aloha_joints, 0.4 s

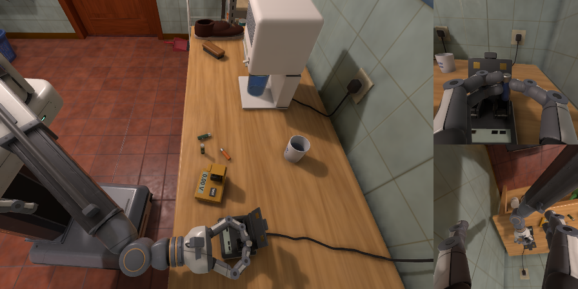R joints 12 129 13 0 -115 -97, 439 -253 288, 23 -5 -97, 9 100 -3, 126, tips 0 -75 146, 12 74 147, -12 74 147. L joints -36 76 254 -102 -47 -161, 818 -180 88, 99 16 -1, 16 -99 0, 8, tips 0 14 129, 12 -11 130, -12 -11 130. Torso joints 626. Camera 738 -251 589, -2 56 -83, 100 6 2
[-0.636, 1.326, 0.254, -1.788, -0.823, -2.818, 0.06, 0.000, 0.014, 0.129, 0.012, -0.011, 0.130, -0.012, -0.011, 0.130, 0.207, 2.245, 0.013, -0.003, -2.003, -1.692, 1.00, 0.000, -0.075, 0.146, 0.012, 0.074, 0.147, -0.012, 0.074, 0.147, 0.626]

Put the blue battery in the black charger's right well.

[-0.635, 1.321, 0.250, -1.793, -0.823, -2.820, 0.00, 0.000, 0.010, 0.126, 0.012, -0.008, 0.128, -0.012, -0.008, 0.129, 0.207, 2.245, 0.012, -0.003, -2.003, -1.692, 1.00, 0.000, -0.075, 0.146, 0.012, 0.074, 0.147, -0.012, 0.074, 0.147, 0.626]
